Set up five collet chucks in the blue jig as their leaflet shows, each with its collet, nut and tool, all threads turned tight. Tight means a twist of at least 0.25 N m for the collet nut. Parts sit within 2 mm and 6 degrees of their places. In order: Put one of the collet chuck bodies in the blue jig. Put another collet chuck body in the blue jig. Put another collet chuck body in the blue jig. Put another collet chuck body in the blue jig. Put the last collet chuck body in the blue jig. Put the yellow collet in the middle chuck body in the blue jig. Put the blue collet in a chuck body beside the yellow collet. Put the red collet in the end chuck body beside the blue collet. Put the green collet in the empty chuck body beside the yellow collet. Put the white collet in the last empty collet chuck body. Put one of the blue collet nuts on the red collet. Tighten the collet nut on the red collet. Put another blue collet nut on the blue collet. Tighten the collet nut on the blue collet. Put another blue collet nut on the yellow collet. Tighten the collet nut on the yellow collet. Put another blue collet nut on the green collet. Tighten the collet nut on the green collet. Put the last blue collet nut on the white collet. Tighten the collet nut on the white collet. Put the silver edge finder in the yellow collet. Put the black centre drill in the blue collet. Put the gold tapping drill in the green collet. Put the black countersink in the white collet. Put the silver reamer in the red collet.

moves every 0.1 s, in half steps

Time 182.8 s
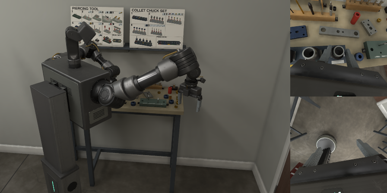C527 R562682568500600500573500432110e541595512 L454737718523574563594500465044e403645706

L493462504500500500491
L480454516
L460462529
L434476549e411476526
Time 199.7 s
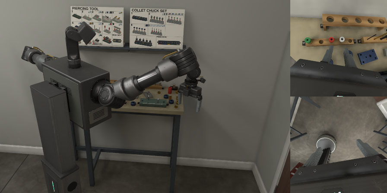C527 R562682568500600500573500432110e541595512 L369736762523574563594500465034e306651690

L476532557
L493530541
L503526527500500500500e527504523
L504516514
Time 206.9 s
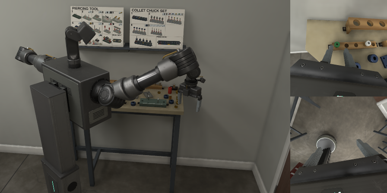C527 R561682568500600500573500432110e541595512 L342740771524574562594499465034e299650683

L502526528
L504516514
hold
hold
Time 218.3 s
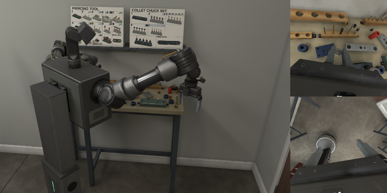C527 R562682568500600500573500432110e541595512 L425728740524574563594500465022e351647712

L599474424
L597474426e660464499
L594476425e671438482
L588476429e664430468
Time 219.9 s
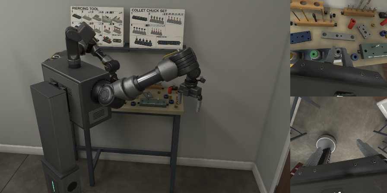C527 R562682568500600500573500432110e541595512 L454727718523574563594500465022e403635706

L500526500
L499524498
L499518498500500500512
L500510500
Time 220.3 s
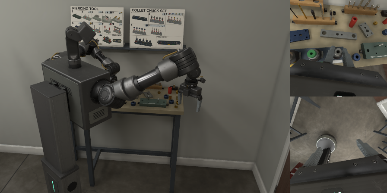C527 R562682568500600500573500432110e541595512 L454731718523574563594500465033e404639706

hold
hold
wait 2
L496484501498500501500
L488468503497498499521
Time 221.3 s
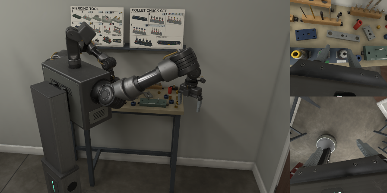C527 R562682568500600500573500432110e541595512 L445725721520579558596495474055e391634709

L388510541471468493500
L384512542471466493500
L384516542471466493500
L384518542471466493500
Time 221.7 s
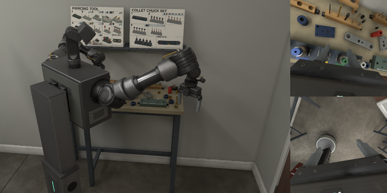C527 R562682568500600500573500432110e541595512 L423728729512588546599488497055e364635712

L384522542471464496500
L385522541471464496500
L385522541473462496500
L384522542473462496500
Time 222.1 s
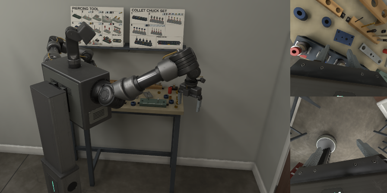C527 R562682568500600500573500432110e541595512 L400732737506595530596486524055e341639709

L382522540473462499500
L384522539473462499500
L387522540474462501500
L391522539477464501500
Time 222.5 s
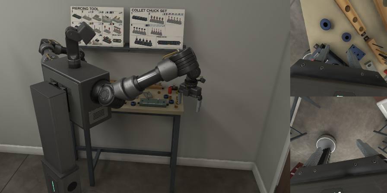C527 R562682568500600500573500432110e541595512 L377737744502599513586491550055e330643705

L404522536479466502500
L420524527482470502500
L447532518487480502500
L469540511
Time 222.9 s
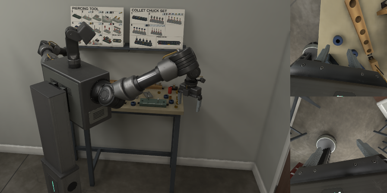C527 R561682568500600500573500432110e541595512 L361741750500600501575499566055e329645705

L486542504
L494536502
L500522500500500500500
hold
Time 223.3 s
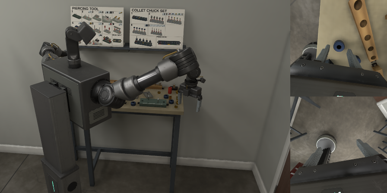C527 R562682568500600500573500432110e541595512 L360749751500600499574500567055e331649706

hold
hold
L500512500
L500524500501498502500
L500534500
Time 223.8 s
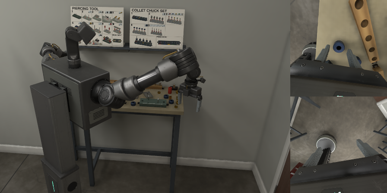C527 R562682568500600500573500432110e541595512 L360751751500600500574501567055e332650706

L501532502
L500530500502500499500
L500522500
L499514498
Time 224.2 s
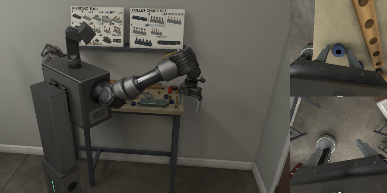C527 R562682568500600500573500432110e541595512 L360757751500600500574500568055e334652707

hold
hold
L500500500500500500460
L500500500500500500460
L500500500500500500460
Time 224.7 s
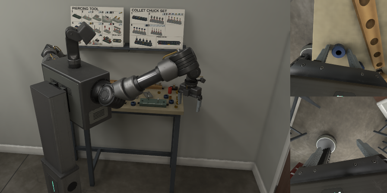C527 R562682568500600500573500432110e541595512 L360757751500600501574500568053e334653707

L500500500500500500460
L500500500500500500460
hold
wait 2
L500480500
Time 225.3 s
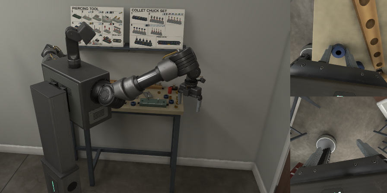C527 R562682568500600500573500432110e541595512 L360757751500600501574500568040e334653707

L500458500500496500500
L502436499500480500500e482468498
L501430497500458500500e481466496
L503434493500440500500
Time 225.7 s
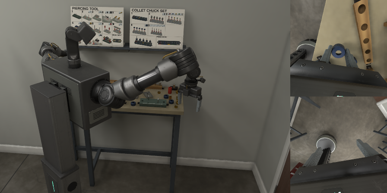C527 R562682568500600500573500432110e541595512 L360746751500600501560499580040e331648705

L505446489500430500500
L511458481498424501500
L517462472499418498500
L525460459499406498500
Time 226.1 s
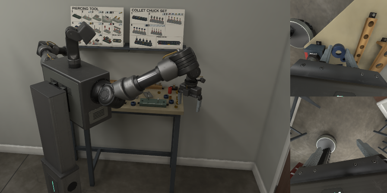C527 R562682568500600500573500432110e541595512 L362737747500600501512499599040e327645704

L528456448500396500500
L532452443500388500500
Re499500498 L532454443500384500500e488480493
L533464442499386498500e494476494
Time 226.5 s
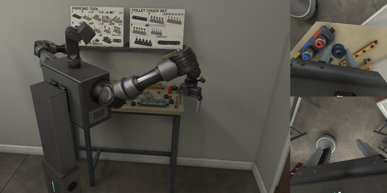C527 R562682568500600500573500432110e541595512 L368728736499600501441499581040e322644701

L533472442499390498500e501476497
L531482446499404498500e502484499
L526490456499424498500
L518500466499440498500
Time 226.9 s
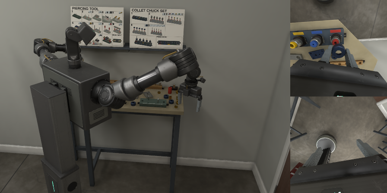C527 R562682568500600500573500432110e541595512 L374725726500600501406499533040e322640701

L513506477499454498500
L509516484499472498500
L506522491
L502516496
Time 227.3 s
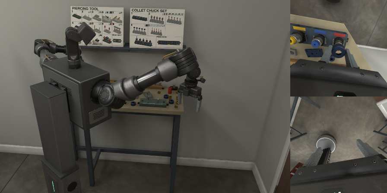C527 R562682568500600500573500432110e541596512 L376729724500600500401500516040e323641701

hold
L500500500
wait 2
L499508498
L499516498
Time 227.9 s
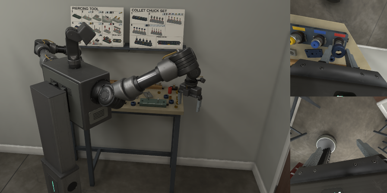C527 R562682568500600500573500432110e541596512 L376729724500600500401500516040e323642702

L499520498498502501500
L500514500
L500512500
L500510500
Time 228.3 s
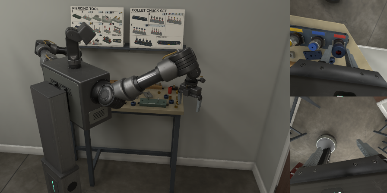C527 R562682568500600500573500432110e541596512 L376733724500600500402500517040e324643702

hold
hold
hold
L497502499500548500500
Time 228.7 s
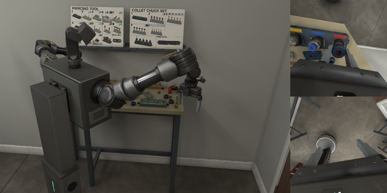C527 R562682568500600500573500432110e541596512 L376733723500600500402500517040e324643702

L497502499500594500500
L497502499500624500500e500496500
L498502501500628500500
L500502500500628500500
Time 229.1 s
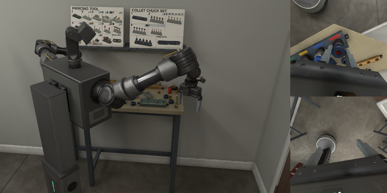C527 R562682568500600500573500432110e541595512 L376733724500600500437500578040e324643702

L500502500500628500500
L500502500500628500500e500494500
L500502500500628500500
L500502500498628501500
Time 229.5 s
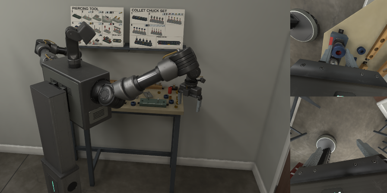C527 R562682568500600500573500432110e541595512 L376733724500600500517500599040e324642702

L499502498498630501500
L499502498498628501500e506496501
L499502498498628501500
L499502498498626501500
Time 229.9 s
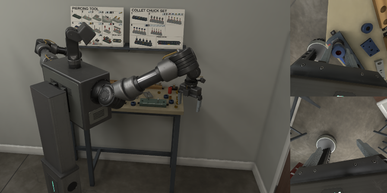C527 R562682568500600500573500432110e541596512 L376733724500600500586500551040e324641702

L499502498498628501500e504492502
L499502498498628501500
L499502498498628501500
L498502497498628501500
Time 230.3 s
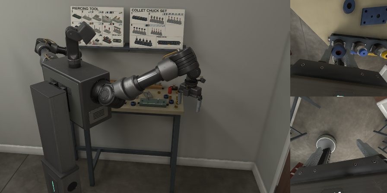C527 R562682568500600500573500432110e541595512 L376733724500600500595500468040e324641702

L498502497498628501500e508496502
L498502497498626501500
L498502497499628503500
L498502497499628503500
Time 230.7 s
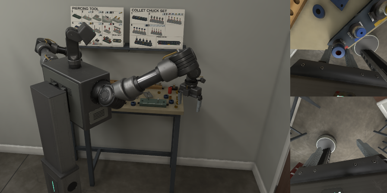C527 R562682568500600500573500432110e541596512 L376734724500600500539500408040e325640702

L496502498498628501500
L497502499498628501500
L497502499500628500500
L497502499500628500500
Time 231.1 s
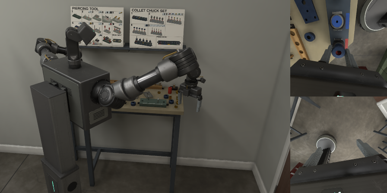C527 R562682568500600500573500432110e541596512 L376734724500600500455500411040e325640702

L497504499498620501510
L497504499498582501507
L497504499500530500500
L497502499500462500500e500494500
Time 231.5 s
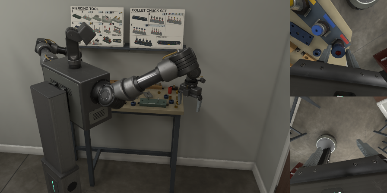C527 R562682568500600500573500432110e541596512 L376734723500600500414500449047e325641702

L501500502500408500500
L501498502500380500500
L502500499500372500500
L500498500501372502500
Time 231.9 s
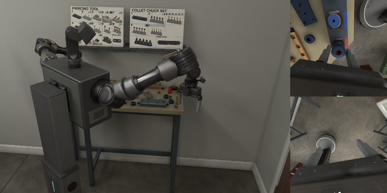C527 R562682568500600500573500432110e541595512 L376734724500600500467500406047e325641702

L500500500501372502500e498502501
L500500500502374499500
L500500500502372499500
L500500500500372500500e497502499
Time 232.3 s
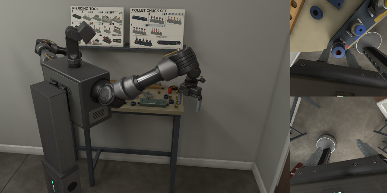C527 R562682568500600500573500432110e541595512 L376734724500600500550500413047e324642702

L500500500500372500500
L500500500501374502500
L500500500501374502500
L500500500500372500500e502500499
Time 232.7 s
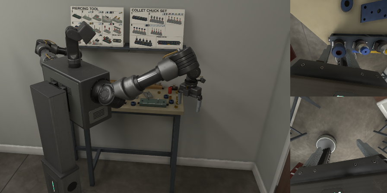C527 R562682568500600500573500432110e541595512 L376734724499600500598501481047e324643702

L500500500502372499500
L500498500502372499500
L499498498500372500500
L499500498500372500500
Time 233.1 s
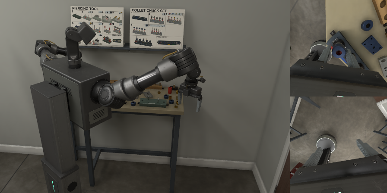C527 R562682568500600500573500432110e541595512 L376734724500600500579500562047e324643702

L500500500500372500500e504498499
L500500500500374500500
L500500500500374500500
L500500500500374500500
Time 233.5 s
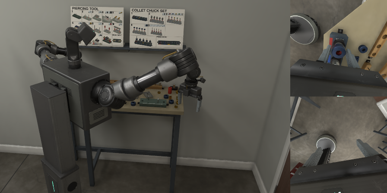C527 R562682568500600500573500432110e541596512 L376734724500600500505500600047e324643702

L500500500500380500460
L500500500500420500460
L500500500500472500460
L500500500500540500460e503492501
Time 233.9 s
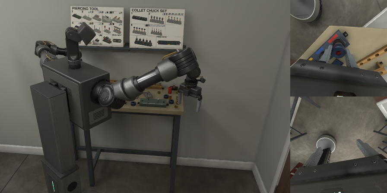C527 R562682568500600500573500432110e541596512 L376734724500600500451500587040e324644702

L500500500500590500500
L500500500498620501500
L500500500498628501500
L499500498500628500500
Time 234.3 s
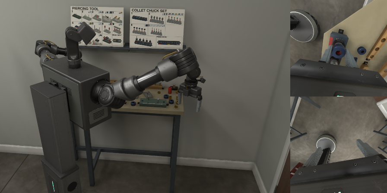C527 R562682568500600500573500432110e541595512 L376734724499600500519500598040e324644702

L499500498500626500500e497492499
L499500498498628501500
L499500498498628501500
L499500498498626501500
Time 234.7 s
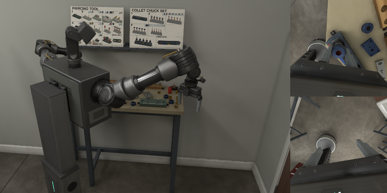C527 R562682568500600500573500432110e541595512 L376734724500600500586500551040e324643702

L499500498498628501500
L499500498498628501500e506494501
L499500498498628501500
L499500498498628501500
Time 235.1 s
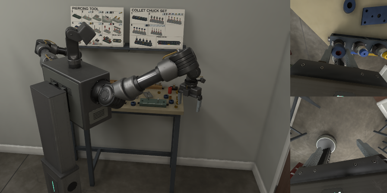C527 R562682568500600500573500432110e541596512 L376734724500600500595500468040e324642702

L499500498498628501500e504492502
L499500498498626501500
L499500498500628500500
L499500498500628500500
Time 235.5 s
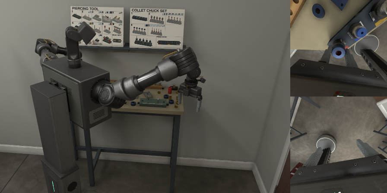C527 R562682568500600500573500432110e541595512 L376734724500600500538500408040e325641702

L497500499500628500500e500494500
L497500499500628500500
L497500499500628500500
L497500499498626501500
